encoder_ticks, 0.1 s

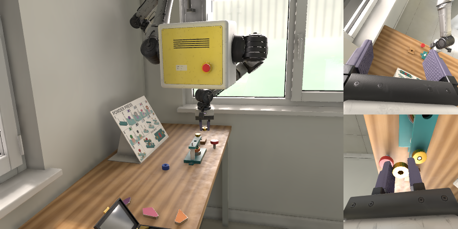R joints 80 -7 -130 122 -122 65 -59, 195 37 138, 0 0 -100, -34 94 0, 27. L joints 150 -5 125 113 -112 -100 37, 419 360 615, 33 -75 -57, -91 -40 0, 94. Torso joints 534. Base. Camera -1312 -434 620, 89 39 -25, 39 -92 -4
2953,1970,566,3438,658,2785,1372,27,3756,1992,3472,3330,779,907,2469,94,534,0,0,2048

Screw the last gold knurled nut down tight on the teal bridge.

2915,1955,581,3462,638,2838,1142,18,3756,1992,3473,3331,780,908,2468,94,534,0,0,2048
